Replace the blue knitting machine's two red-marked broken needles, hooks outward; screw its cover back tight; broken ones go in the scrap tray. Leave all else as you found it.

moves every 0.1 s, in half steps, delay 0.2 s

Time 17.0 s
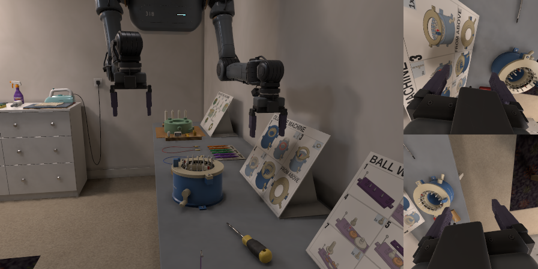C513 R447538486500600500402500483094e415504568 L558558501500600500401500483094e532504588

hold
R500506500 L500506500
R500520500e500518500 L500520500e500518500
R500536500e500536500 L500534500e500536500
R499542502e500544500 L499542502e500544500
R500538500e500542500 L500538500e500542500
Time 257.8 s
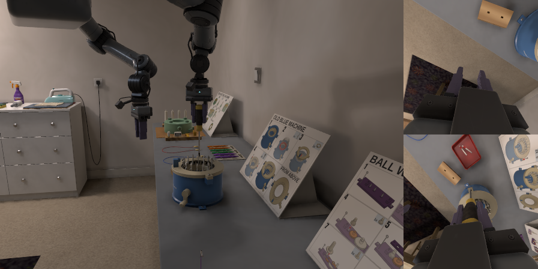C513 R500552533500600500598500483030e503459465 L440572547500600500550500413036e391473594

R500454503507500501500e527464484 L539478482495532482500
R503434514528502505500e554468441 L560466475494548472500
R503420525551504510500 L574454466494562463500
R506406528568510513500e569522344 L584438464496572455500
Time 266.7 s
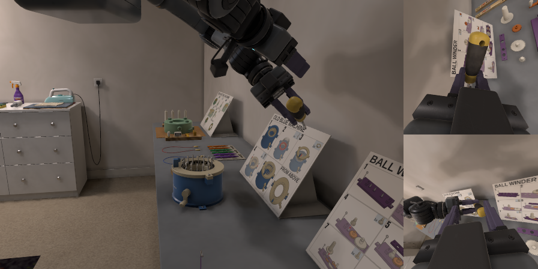C513 R547497404565539565551541424058e468459291 L558535424552569449420561500027e514472536

L452624513522466542500e505556426
L452622511522466544500
L452620511522468544500
L450620511520468543500
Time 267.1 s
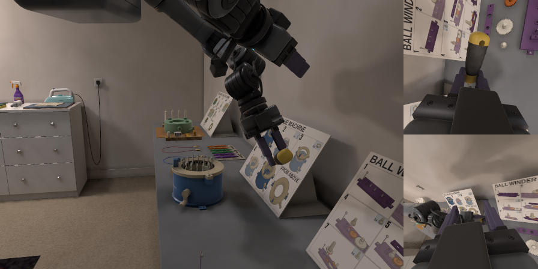C513 R547497404565539565551541425058e468459291 L548563426536590474407533485027e515485521

L450618511520468541500
L452610509519470539500e487536409
L463596507516476531500
L479584507509486520500
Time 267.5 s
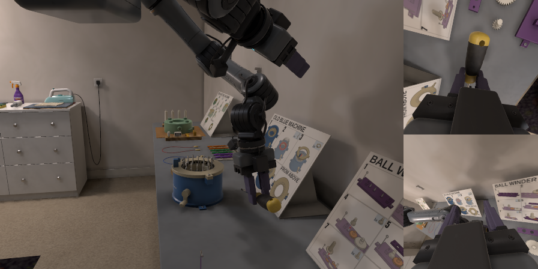C513 R547497404565539565551541425058e468459291 L537589429509599495407507465027e511496501

L489570505505492509500
L498552502
L502530500
L502512500
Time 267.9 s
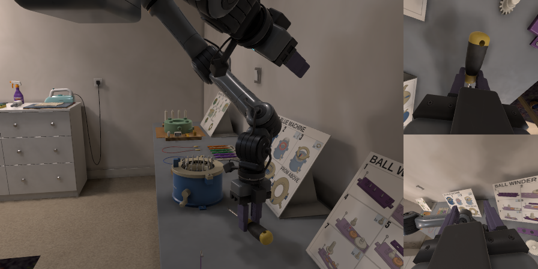C513 R547497404565539565551541425058e468459291 L534605429500600500409500458027e508499490

hold
hold
L498514500
L498528500500500502500
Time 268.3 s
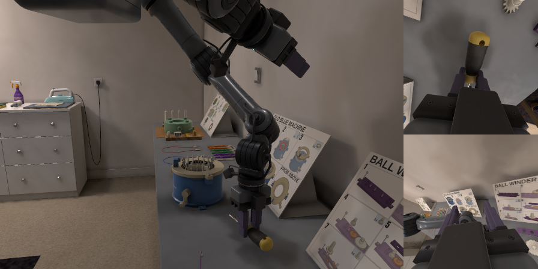C513 R547497404565539565551541425058e468459291 L534607429500600500409500458027e508499490

L498528500
L500520500
L500516502
L500514500500500500529
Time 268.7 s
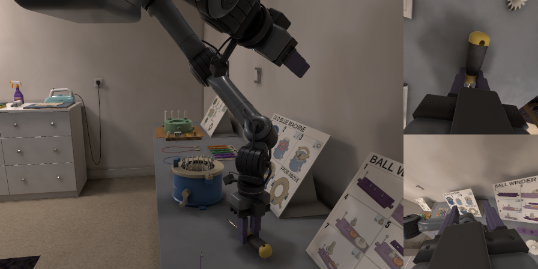C513 R547497404565539565551541425058e468459291 L534613430499600500409499458027e506500486

hold
hold
L502500500
hold
